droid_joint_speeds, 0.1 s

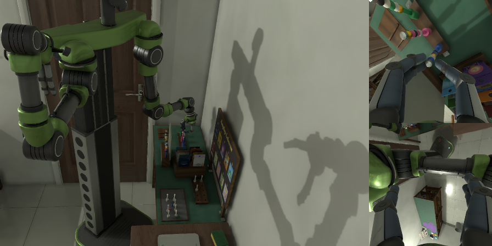R joints 58 78 109 4 108 -3, 188 -404 1703, -23 36 -90, 56 -71 -42, 126, tips 0 -75 146, 12 74 147, -12 74 147. L joints 83 2 81 25 -84 88, 140 605 890, -25 3 -97, 96 -10 -26, 18, tips 0 18 146, 12 -17 146, -12 -16 147. Torso joints 832. Base. Camera 1021 -940 2165, -42 71 -56, 83 55 9

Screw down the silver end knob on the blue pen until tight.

[0.00, 0.00, 0.00, 0.00, 0.00, 0.00, 0.00, 0.000, 0.000, 0.000, 0.000, 0.000, 0.000, 0.000, 0.000, 0.000, -0.08, -0.02, 0.02, -0.53, 0.77, 2.05, 0.86, 0.000, 0.000, 0.000, 0.000, 0.000, 0.000, 0.000, 0.000, 0.000, 0.000, 0.000, 0.000, 0.00]
